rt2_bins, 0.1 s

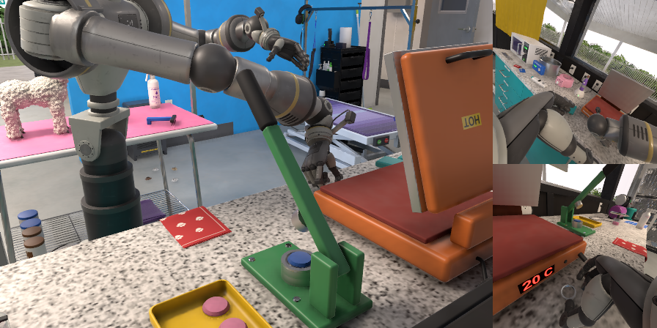R 656 -91 10, 46 -21 -86, -41 -91 1, 23, tips 13 15 90, 14 64 91, 5 37 62, -8 34 55, -18 33 50. L 510 186 259, 10 -88 -46, -98 -15 9, 81, tips 13 10 103, 18 -89 104, 3 -90 105, -11 -90 102, -24 -88 86. Camera 657 -944 390, -22 91 -36, 97 22 -2

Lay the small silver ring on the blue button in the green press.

0 130 128 125 128 128 128 177 128 126 128 128 128 128 128 128 128 128 128 128 128 128 129 128 128 128 128 128 128 0 128 128 128 128 128 128 128 128 128 128 128 128 128 128 128
